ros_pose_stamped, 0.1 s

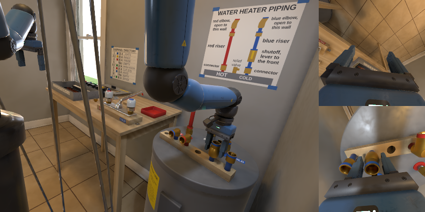R 308 -473 78, 1 0 -100, 69 72 1, 52. L 475 430 290, 10 6 -99, 0 100 6, 94. Camera -224 -239 387, 96 3 -28, 7 -99 13
right_pose: {position: {x: 0.3076, y: -0.4726, z: 0.0784}, orientation: {x: 0.372, y: 0.928, z: 0.002, w: 0.002}}
right_gripper: {position: 0.0518}
left_pose: {position: {x: 0.4750, y: 0.4296, z: 0.2896}, orientation: {x: 0.000, y: 0.998, z: 0.028, w: 0.053}}
left_gripper: {position: 0.0940}

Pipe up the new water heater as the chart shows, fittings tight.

right_pose: {position: {x: 0.3081, y: -0.4726, z: 0.0781}, orientation: {x: 0.371, y: 0.928, z: 0.003, w: 0.002}}
right_gripper: {position: 0.0282}
left_pose: {position: {x: 0.4752, y: 0.4296, z: 0.2896}, orientation: {x: 0.000, y: 0.998, z: 0.028, w: 0.053}}
